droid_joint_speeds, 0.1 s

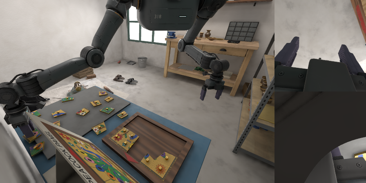R joints 21 26 50 50 5 -83 6, 358 -712 40, -1 0 -100, -91 -41 0, 29. L joints -40 -4 3 127 15 -87 -20, 200 275 52, 0 0 -100, 0 -100 0, 94. Torso joints 489. Base. Camera 843 -271 496, -86 10 -49, 12 99 0

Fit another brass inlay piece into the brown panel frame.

[0.01, 0.01, 0.00, -0.02, 0.00, 0.01, 0.00, 0.69, 0.01, 0.01, -0.01, 0.00, 0.00, 0.00, 0.01, 0.00, 0.000, 0.000, 0.000, 0.00]
